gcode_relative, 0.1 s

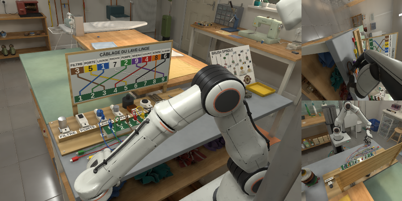R 399 325 5, 11 -63 -77, 99 8 8, 1, tips 23 51 154, 25 83 157, 9 64 89, -15 61 80, -31 59 72. Base. Camera -167 578 727, 70 -50 -51, -55 -83 6

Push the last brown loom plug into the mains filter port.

G91 G1 X-0.8 Y-0.8 Z0.2 A-5.8 B-0.5 C-0.4 S0.0
